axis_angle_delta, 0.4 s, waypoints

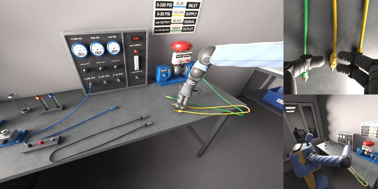R 706 -296 14, 7 22 -97, -95 32 0, 26, tips 0 -25 159, 15 23 160, -15 23 160. Base. Head -3 36. Camera 143 -11 521, 81 -4 -59, -5 -100 0

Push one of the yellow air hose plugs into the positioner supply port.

position: 0.8 -0.3 -0.9; rotation: 0.27 -0.80 -0.53 0.1; gripper: 2.6; thumb: 0.0 0.0 0.0; index: 0.0 0.0 0.0; middle: 0.0 0.0 0.0
base: 0.0 0.0 0.0
head: 0.1 0.0
